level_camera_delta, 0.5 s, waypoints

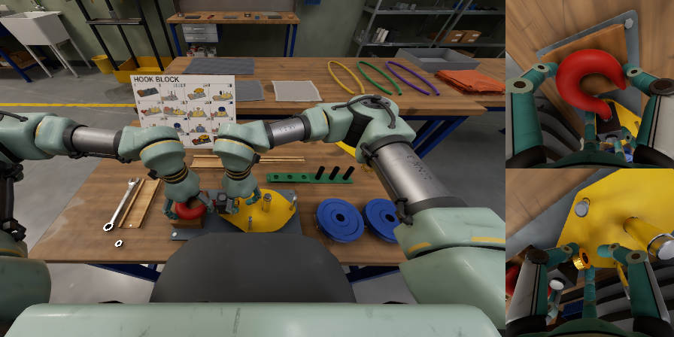R -35 467 255, 0 100 0, 50 0 -87, 35, tips 0 -27 147, 18 11 145, -24 14 147. L -182 474 248, 2 100 -2, -17 2 99, 98, tips 0 59 147, 51 -27 147, -47 -26 147. Base. Head 0 50. Camera 1365, 0 77 64, 100 0 0

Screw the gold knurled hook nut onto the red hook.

R499503501500498511485t500505498i500500500m505494498 L502499500500500500485t500494500i491502500m502502500 B500500500
